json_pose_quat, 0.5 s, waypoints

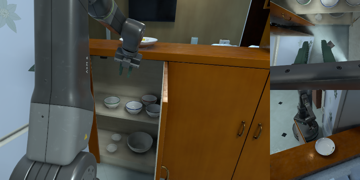R 418 422 371, 5 46 -88, 77 -58 -26, 28. Camera 72 -262 634, 46 78 -41, 86 -50 1
{"arm": {"position": [0.418, 0.422, 0.371], "rotation": [0.207, -0.881, -0.408, -0.122], "gripper": 0.028}}

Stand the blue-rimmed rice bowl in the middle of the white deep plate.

{"arm": {"position": [0.485, 0.518, 0.209], "rotation": [0.257, -0.715, -0.590, -0.271]}}
